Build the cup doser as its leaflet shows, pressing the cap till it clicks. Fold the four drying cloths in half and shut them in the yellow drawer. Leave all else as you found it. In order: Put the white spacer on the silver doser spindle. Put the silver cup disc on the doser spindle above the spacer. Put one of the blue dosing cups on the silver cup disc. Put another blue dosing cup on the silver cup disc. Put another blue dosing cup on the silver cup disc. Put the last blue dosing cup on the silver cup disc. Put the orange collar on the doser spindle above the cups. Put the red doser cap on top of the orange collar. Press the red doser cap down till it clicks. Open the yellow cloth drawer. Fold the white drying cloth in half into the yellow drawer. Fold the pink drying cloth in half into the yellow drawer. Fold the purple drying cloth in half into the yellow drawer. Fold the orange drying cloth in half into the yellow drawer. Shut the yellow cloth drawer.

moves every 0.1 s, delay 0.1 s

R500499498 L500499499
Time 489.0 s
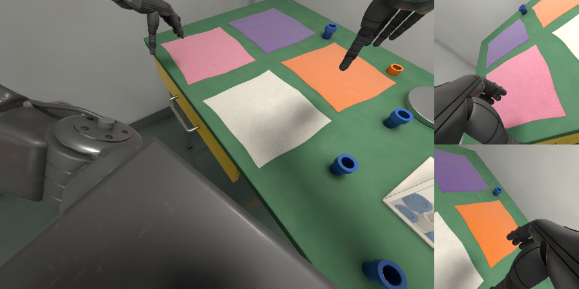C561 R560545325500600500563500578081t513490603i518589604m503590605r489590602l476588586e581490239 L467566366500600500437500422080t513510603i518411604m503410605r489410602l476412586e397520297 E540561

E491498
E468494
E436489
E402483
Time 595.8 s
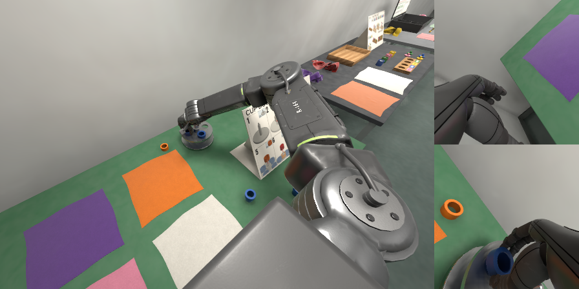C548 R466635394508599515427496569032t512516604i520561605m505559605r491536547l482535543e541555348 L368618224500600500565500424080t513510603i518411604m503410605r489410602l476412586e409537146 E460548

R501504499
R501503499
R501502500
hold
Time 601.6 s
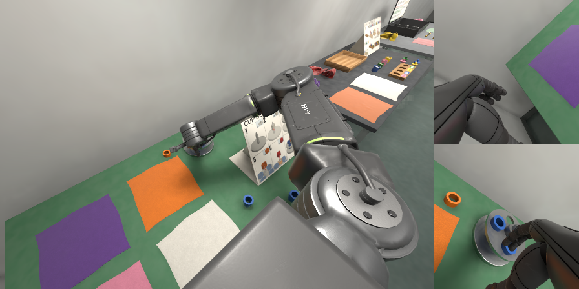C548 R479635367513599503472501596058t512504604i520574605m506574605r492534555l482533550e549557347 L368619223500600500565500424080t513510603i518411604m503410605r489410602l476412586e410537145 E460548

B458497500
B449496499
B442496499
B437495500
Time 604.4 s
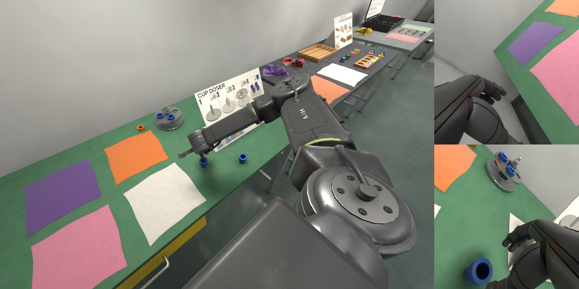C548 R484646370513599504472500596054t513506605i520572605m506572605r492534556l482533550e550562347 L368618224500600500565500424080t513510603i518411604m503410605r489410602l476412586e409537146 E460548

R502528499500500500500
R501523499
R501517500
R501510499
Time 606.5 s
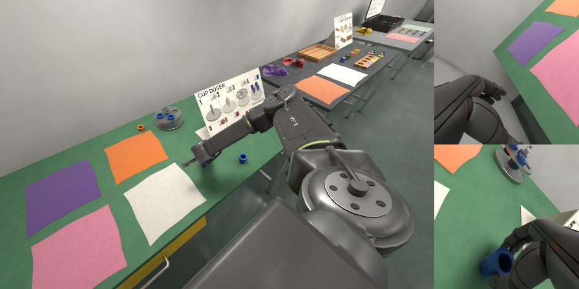C548 R484658370514599504472500596033t513515604i520561605m505561605r492533554l482533549e546569346 L368618224500600500565500424080t513510603i518411604m503410605r489410602l476412586e409537146 E460548

Rt501517496i499491498m500490497r500500498
Rr500500498l500500498
Rr500500498
Rr500500498l500500498
hold
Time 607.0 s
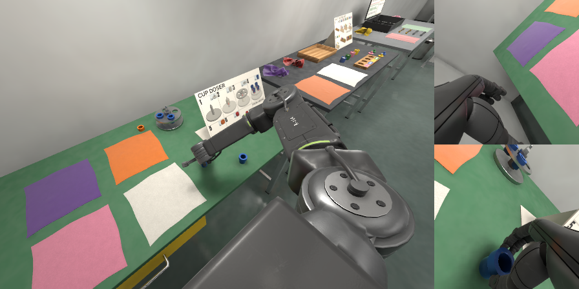C548 R484658370514599504472500596033t513515604i520561605m505561605r492533550l482533545e546569346 L368618224500600500565500424080t513510603i518411604m503410605r489410602l476412586e409537146 E460548

Rr500501498l500501498
hold
R501496499
R501491499
R501483499r500501499l500501499
R501475500
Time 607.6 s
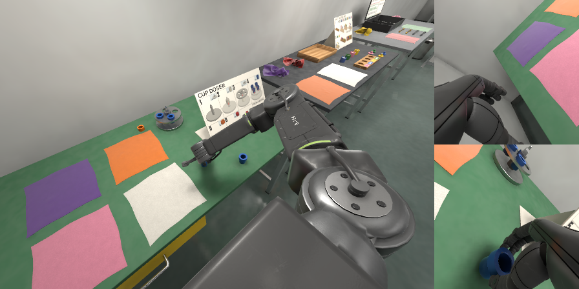C548 R484657370514599504471500596033t513515604i520561605m505561605r492534548l482534544e547568346 L368618224500600500565500424080t513510603i518411604m503410605r489410602l476412586e409537146 E460548

R500469500
R499466501500502500500
R495466503500504500500r499501500e501483502
R488467507500507500500t501520495i499490498m500490497e491484503
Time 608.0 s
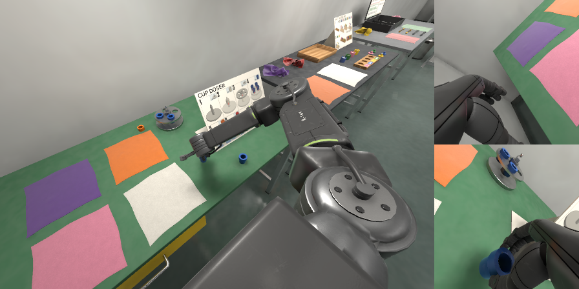C548 R484647370513599504473500596033t513515604i520561605m505561605r492535547l482535543e549564347 L368618224500600500565500424080t513510603i518411604m503410605r489410602l476412586e409537146 E460548

R482470511500508500500t501518496i499492498m500491497
R477473514500508500500
R476478513500506500500
R479483512500505500500
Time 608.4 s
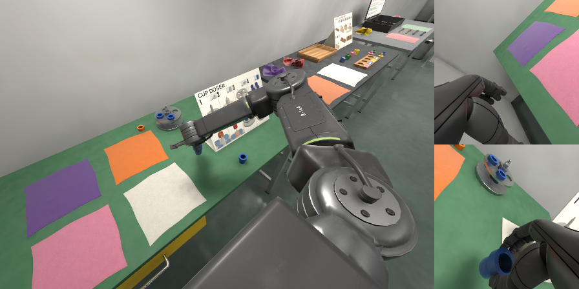C548 R479639373513599503480500598033t513515604i520561605m505561605r491536547l482535543e546559348 L368618224500600500565500424080t513510603i518411604m503410605r489410602l476412586e409537146 E460548

R485488509
hold
R497497502
hold
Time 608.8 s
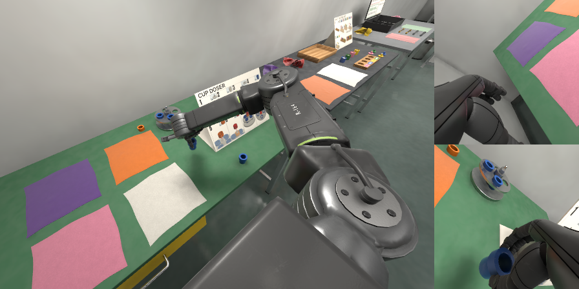C548 R473634376514599502484500599033t513515604i520561605m505561605r491536547l482535543e540558348 L368618224500600500565500424080t513510603i518411604m503410605r489410602l476412586e409537146 E460548

hold
hold
hold
B505499503
R501500499500501500500 B514498507
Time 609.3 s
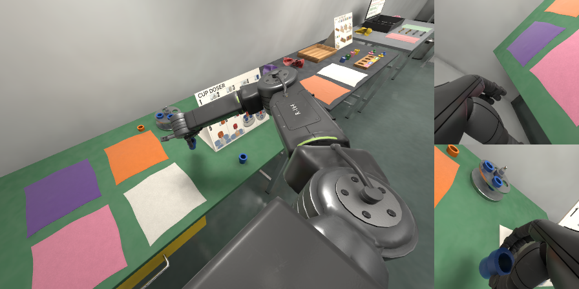C548 R473634377514599502484500599033t513515604i520561605m505561605r491536547l482535543e540558348 L368618224500600500565500424080t513510603i518411604m503410605r489410602l476412586e409537146 E460548

B524497512
B533496517
B541496521
B547495524
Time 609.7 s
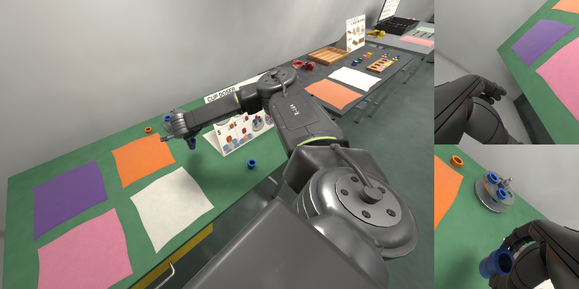C548 R472634377514599502485500599033t513515604i520561605m505561605r491536547l482535543e541558347 L367618224500600500565500424080t513510603i518411604m503410605r489410602l476412586e409537146 E460548

B552494527
B555494528
B555494528
B554494528
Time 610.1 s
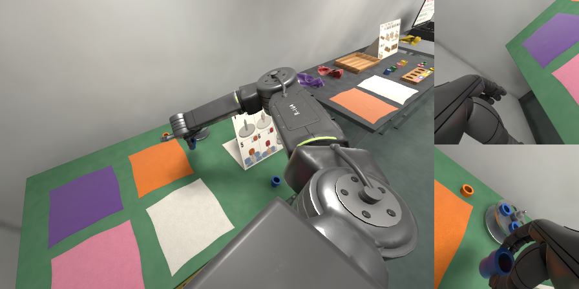C548 R472634377514599502485500599033t513515604i520561605m505561605r491536547l482535543e542558345 L368618224500600500565500424080t513510603i518411604m503410605r489410602l476412586e410537145 E460548

B551495527
R502498498 B546495524
B539496520
B532496516
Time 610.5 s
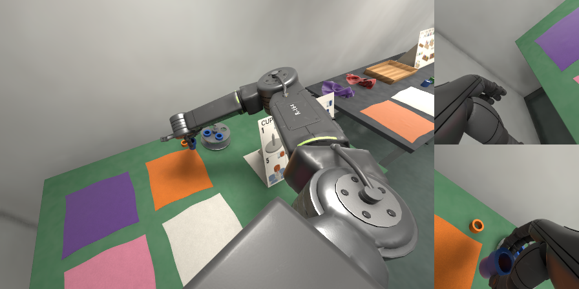C548 R473634376514599502485500599033t513515604i520561605m505561605r491536547l482535543e540558347 L368618223500600500565500424080t513510603i518411604m503410605r489410602l476412586e410537145 E460548

B523497512
B512499507
hold
hold
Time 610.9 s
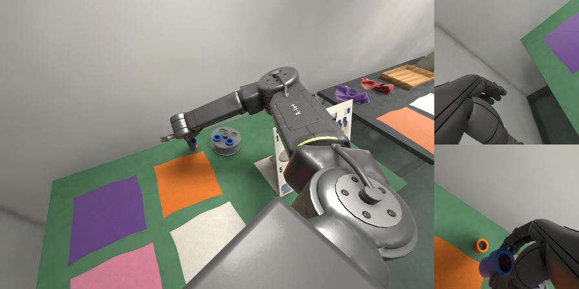C548 R473634376514599502485500599033t513515604i520561605m505561605r491536547l482535543e541558347 L368618223500600500565500424080t513510603i518411604m503410605r489410602l476412586e411536144 E460548

hold
hold
hold
hold
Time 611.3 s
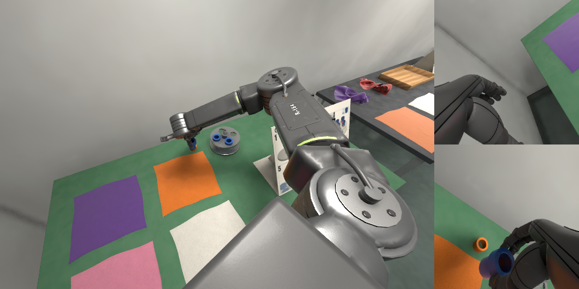C548 R472634377514599502485500599033t513515604i520561605m505561605r491536547l482535543e539558349 L368618224500600500565500424080t513510603i518411604m503410605r489410602l476412586e409537147 E460548

hold
hold
R503499503500502500500
R505499509500505500500
